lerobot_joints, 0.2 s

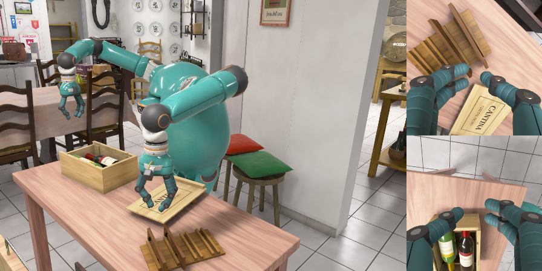R joints 118 57 -93 100 -68 81 34, 459 -123 1039, -1 -1 -100, -86 -51 1, 28, tips 0 -23 146, 12 22 146, -12 22 147. L joints 63 113 -70 82 -66 76 -52, 336 649 984, 1 -1 -100, 80 -59 1, 15, tips 0 17 145, 12 -15 146, -12 -15 146. Torso joints 469. Base. Camera 576 1388 1441, -43 -84 -33, -90 44 3
{"right_j1.pos": 118.5, "right_j2.pos": 57.2, "right_j3.pos": -92.9, "right_j4.pos": 100.4, "right_j5.pos": -68.1, "right_j6.pos": 81.3, "right_j7.pos": 33.6, "right_grip.pos": 22, "right_thumb_x.pos": 0.0, "right_thumb_y.pos": -23.3, "right_thumb_z.pos": 145.7, "right_index_x.pos": 11.5, "right_index_y.pos": 22.2, "right_index_z.pos": 146.1, "right_middle_x.pos": -11.5, "right_middle_y.pos": 22.0, "right_middle_z.pos": 146.8, "left_j1.pos": 63.4, "left_j2.pos": 113.1, "left_j3.pos": -70.2, "left_j4.pos": 81.6, "left_j5.pos": -66.0, "left_j6.pos": 76.2, "left_j7.pos": -52.3, "left_grip.pos": 12, "left_thumb_x.pos": 0.0, "left_thumb_y.pos": 16.9, "left_thumb_z.pos": 145.0, "left_index_x.pos": 11.5, "left_index_y.pos": -15.4, "left_index_z.pos": 146.5, "left_middle_x.pos": -11.5, "left_middle_y.pos": -15.0, "left_middle_z.pos": 146.3, "t1.pos": 468.6, "forward.pos": 0.0, "left.pos": 0.0, "turn_left.pos": 0.0}

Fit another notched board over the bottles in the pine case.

{"right_j1.pos": 118.5, "right_j2.pos": 57.2, "right_j3.pos": -92.9, "right_j4.pos": 100.3, "right_j5.pos": -68.1, "right_j6.pos": 81.3, "right_j7.pos": 33.6, "right_grip.pos": 23, "right_thumb_x.pos": 0.0, "right_thumb_y.pos": -23.3, "right_thumb_z.pos": 145.8, "right_index_x.pos": 11.5, "right_index_y.pos": 22.4, "right_index_z.pos": 146.1, "right_middle_x.pos": -11.5, "right_middle_y.pos": 21.6, "right_middle_z.pos": 147.1, "left_j1.pos": 60.4, "left_j2.pos": 111.9, "left_j3.pos": -72.5, "left_j4.pos": 73.5, "left_j5.pos": -62.9, "left_j6.pos": 74.3, "left_j7.pos": -44.7, "left_grip.pos": 12, "left_thumb_x.pos": 0.0, "left_thumb_y.pos": 17.0, "left_thumb_z.pos": 145.0, "left_index_x.pos": 11.5, "left_index_y.pos": -15.5, "left_index_z.pos": 146.4, "left_middle_x.pos": -11.5, "left_middle_y.pos": -15.0, "left_middle_z.pos": 146.3, "t1.pos": 468.6, "forward.pos": -0.1, "left.pos": -0.1, "turn_left.pos": 0.0}
